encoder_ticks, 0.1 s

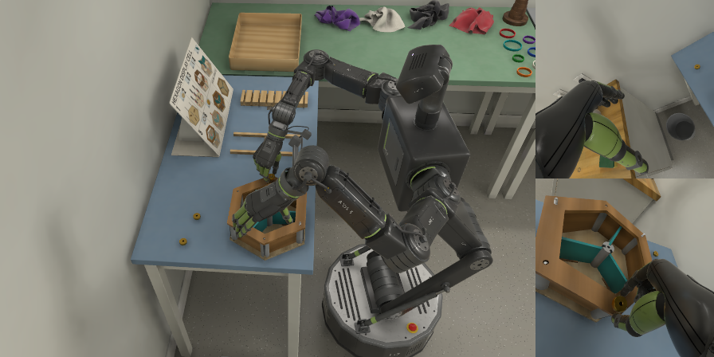R joints 89 48 -89 112 79 -55 18, 474 -94 965, 0 1 -100, 65 76 0, 17, tips 14 24 125, 16 67 125, 7 45 69, -10 42 62, -22 41 55. L joints 125 50 -81 73 87 -97 23, 523 341 1287, -1 0 -100, -100 0 1, 96, tips 15 12 123, 21 -106 124, 4 -106 125, -13 -107 122, -28 -104 102. Torso joints 406. Base. Camera 549 1027 2207, -4 -67 -75, -100 9 -3
3057,2589,1037,3317,2943,1427,2253,17,14,24,125,16,67,125,7,45,69,-10,42,62,-22,41,55,3469,2617,1129,2881,3033,939,2307,96,15,12,123,21,-106,124,4,-106,125,-13,-107,122,-28,-104,102,406,0,0,2048

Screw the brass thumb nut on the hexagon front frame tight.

3057,2588,1037,3316,2943,1427,2252,10,0,29,125,30,62,125,7,45,69,-10,42,62,-21,41,55,3468,2617,1129,2880,3033,939,2307,96,15,12,123,21,-106,124,4,-106,125,-13,-107,122,-28,-104,102,406,0,0,2048
